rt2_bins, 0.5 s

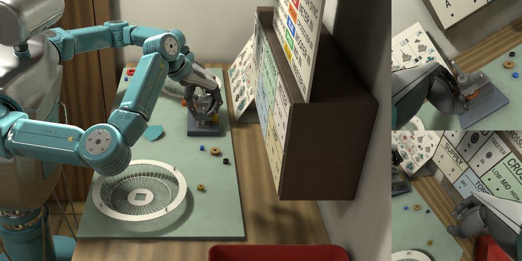R 600 -92 1048, 1 0 -100, 97 23 1, 24, tips 15 28 124, 24 66 125, 6 66 126. L 613 235 901, 0 -24 -97, -100 -1 1, 16, tips 18 -23 109, 17 -66 108, 6 -43 74. Base. Camera 572 -1145 1671, 1 84 -54, 100 -1 1

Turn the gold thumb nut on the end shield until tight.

0 128 128 128 128 128 128 192 128 128 128 128 128 128 128 128 128 125 152 128 128 128 128 229 127 126 127 128 128 128 128 128 128 128 128 128
